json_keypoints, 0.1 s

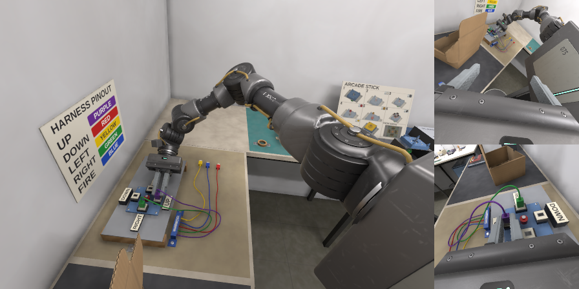R 319 -574 897, 46 76 -47, 86 -52 0, 15. L 344 79 1181, -23 -87 -44, -95 10 30, 110. Base. Camera 390 -134 1418, -42 -69 -60, -89 45 10
{"right": {"points": [263.9, -664.2, 953.9, 303.8, -564.6, 897.4, 333.5, -582.6, 897.3]}, "left": {"points": [372.2, 182.7, 1233.9, 282.4, 85.4, 1200.7, 405.6, 72.0, 1161.5]}, "base": [0.0, 0.0, 0.000]}

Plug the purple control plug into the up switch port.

{"right": {"points": [264.1, -664.9, 953.9, 297.5, -560.9, 898.3, 340.0, -586.6, 897.9]}, "left": {"points": [371.9, 183.0, 1233.6, 282.2, 85.7, 1200.4, 405.4, 72.2, 1161.2]}, "base": [0.2, 0.0, 0.000]}
